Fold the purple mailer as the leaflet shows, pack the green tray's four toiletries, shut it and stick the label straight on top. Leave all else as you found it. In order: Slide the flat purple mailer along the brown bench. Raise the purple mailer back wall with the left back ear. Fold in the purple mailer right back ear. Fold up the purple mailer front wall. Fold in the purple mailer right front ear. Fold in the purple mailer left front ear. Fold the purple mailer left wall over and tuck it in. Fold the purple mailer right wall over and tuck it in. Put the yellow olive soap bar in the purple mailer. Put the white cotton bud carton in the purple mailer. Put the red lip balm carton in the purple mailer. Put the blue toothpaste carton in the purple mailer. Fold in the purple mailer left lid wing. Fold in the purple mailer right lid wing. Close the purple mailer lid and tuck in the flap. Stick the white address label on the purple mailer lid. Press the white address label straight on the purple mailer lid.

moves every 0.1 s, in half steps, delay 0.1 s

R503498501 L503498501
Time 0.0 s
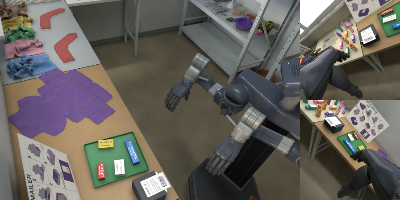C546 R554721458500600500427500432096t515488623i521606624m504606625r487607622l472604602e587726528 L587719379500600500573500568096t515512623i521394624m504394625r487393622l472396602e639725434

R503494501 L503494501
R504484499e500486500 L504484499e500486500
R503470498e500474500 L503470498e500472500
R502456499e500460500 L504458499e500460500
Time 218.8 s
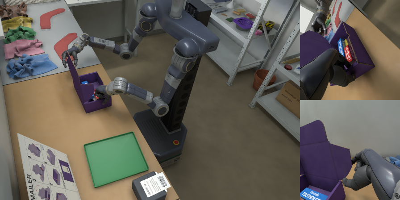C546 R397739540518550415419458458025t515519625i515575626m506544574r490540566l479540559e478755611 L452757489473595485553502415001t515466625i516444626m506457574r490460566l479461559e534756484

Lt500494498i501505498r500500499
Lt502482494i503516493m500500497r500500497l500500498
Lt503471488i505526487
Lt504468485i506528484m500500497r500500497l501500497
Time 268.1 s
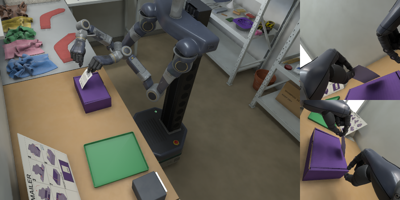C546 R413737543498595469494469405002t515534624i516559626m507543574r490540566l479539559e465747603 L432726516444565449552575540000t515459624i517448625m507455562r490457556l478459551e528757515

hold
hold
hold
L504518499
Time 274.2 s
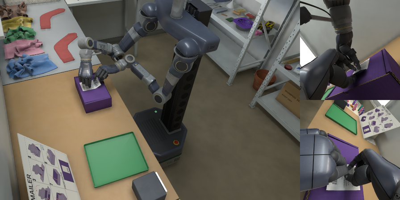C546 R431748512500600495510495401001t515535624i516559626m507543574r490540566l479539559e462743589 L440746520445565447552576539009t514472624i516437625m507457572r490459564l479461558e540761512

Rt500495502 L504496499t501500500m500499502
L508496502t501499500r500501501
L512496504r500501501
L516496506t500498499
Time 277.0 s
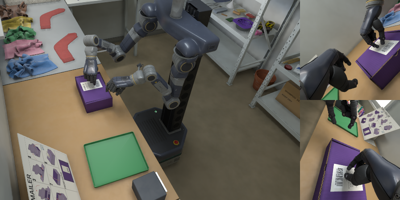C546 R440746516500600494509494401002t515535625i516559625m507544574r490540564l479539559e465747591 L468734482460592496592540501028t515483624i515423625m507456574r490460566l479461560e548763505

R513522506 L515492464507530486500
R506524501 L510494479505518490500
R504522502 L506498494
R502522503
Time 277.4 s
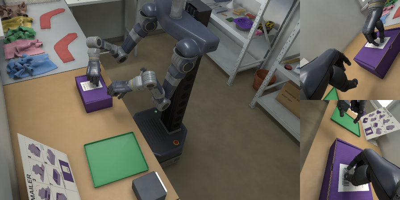C546 R441748516500600494509494401001t515535624i516559625m507544574r490540566l479539559e468749592 L470733479466594503593535492028t515483624i515423625m507456574r490460566l479461560e537760499

R500520500502500499500
R501520497
Rt501497501
R501506497t500497501
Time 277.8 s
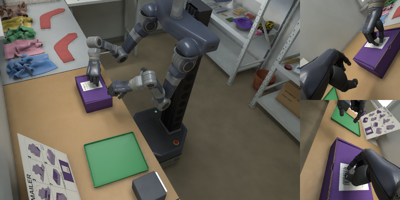C546 R441748516500600495508495400000t515536624i516559625m507544574r490540566l479539559e468749592 L470733479466594503594534492028t515483624i515423625m507456574r490460566l479461560e538760499

R498490497t500497501
R487480492t500497501
R473478489t500499500
R457486482
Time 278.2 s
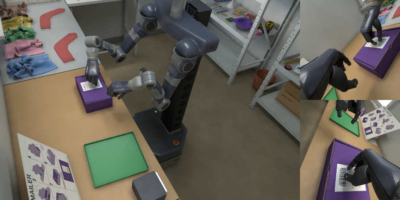C546 R438746515500600495509495400003t515533625i516559625m507544574r490540566l479539559e465746590 L470733479466594503594534492028t515483624i515423625m507456574r490460566l479461560e537760499

R442492473t500501500
R441498472t500501500
R452504478
R472510487
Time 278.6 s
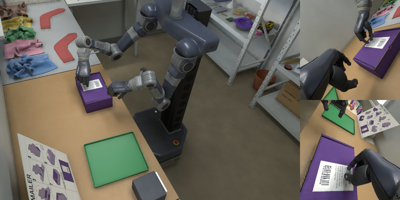C546 R426745509501600495509495400002t515534625i516559625m507544574r490540566l479539559e459739586 L470733479466594503594534492028t515483624i515423625m507456574r490460566l479461560e538760499

R490518495
R497522499
R501522502
R501522502
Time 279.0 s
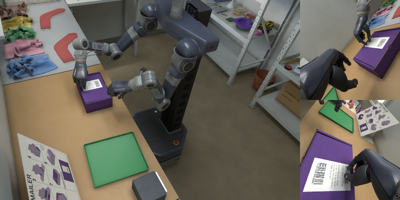C546 R424748508500600494509494401001t515535624i516559625m507544574r490540566l479539559e459740586 L470733479466594503594535492028t515483624i515423625m507456574r490460566l479461560e538760499

hold
hold
L499500498
Rt498498500
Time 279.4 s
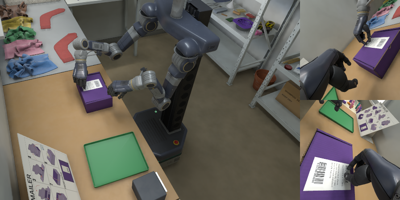C546 R424748508500600495509495401001t516535624i516559625m507544574r490540566l479539559e459740586 L470733479466594503594534492028t515483624i515423625m507456574r490460566l479461560e538760499

hold
Rt498498501
hold
Rt498498501
Rt497497501 L498500501
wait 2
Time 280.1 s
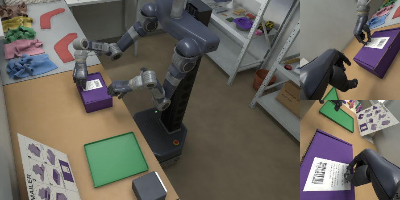C546 R424748508500600495509495401002t516535624i516559625m507544574r490540566l479539559e459740586 L470733479466594503594534492028t515483624i515423625m507456574r490460566l479461560e537760499

R502498503t497495501i500503500
R503478508t497485501i499511500
R505462518496506501500t498477500i499517500
R509458535494512502500t501486499
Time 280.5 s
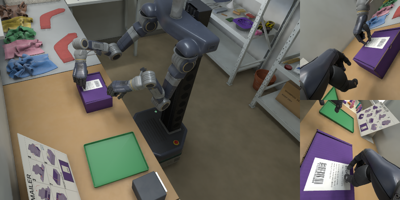C546 R424745509500600495508495400014t513526625i515566625m507544574r490540566l479539559e458739587 L469733479466594503594534492028t515483624i515423625m507456574r490460566l479461560e537760499

R515468559491518501500t502495499
R516478580489526502500
R517484592488532503500
R517484596485534503500
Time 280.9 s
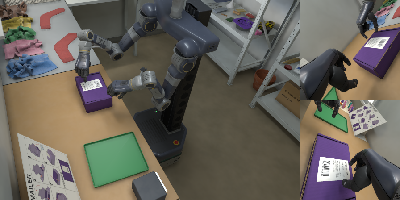C546 R427738525496599487489486402029t515516624i515577625m507544574r490540566l479539559e465747595 L470733479466594503594534492028t515483624i515423625m507456574r490460566l479461560e537760499

R520484599485534503500
R521484598488532503500
R519484595488532503500
R517484589487530502500
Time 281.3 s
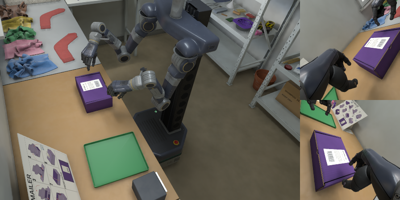C546 R430735544490597478468476408029t515516624i515577625m507544574r490540566l479539559e478756603 L470733479466594503594534492028t515483624i515423625m507456574r490460566l479461560e537760499

R515488574491526501500
R513492556494520502500
R508496531496510501500
R504498509
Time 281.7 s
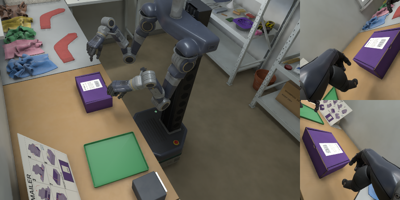C546 R433733558484595473453469418029t515516624i515577625m507544574r490540566l479539559e486759605 L470733479466594503594534492028t515483624i515423625m507456574r490460566l479461560e537760499

hold
hold
hold
hold
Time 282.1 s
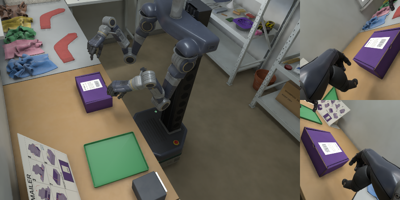C546 R432733558484595473453469418029t515516624i515577625m507544574r490540566l479539559e485759605 L470733479466594503594534492028t515483624i515423625m507456574r490460566l479461560e537760499

hold
hold
hold
hold
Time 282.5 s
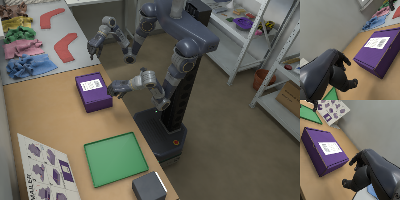C546 R433733558484595473453469418029t515516624i515577625m507544574r490540566l479539559e485759605 L470733479466594503594534492028t515483624i515423625m507456574r490460566l479461560e537760499

hold
hold
hold
hold
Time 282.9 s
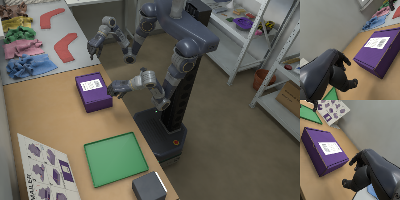C546 R433733558484595473453469418029t515516624i515577625m507544574r490540566l479539559e485759605 L470733479466594503594534492028t515483624i515423625m507456574r490460566l479461560e537760499

done
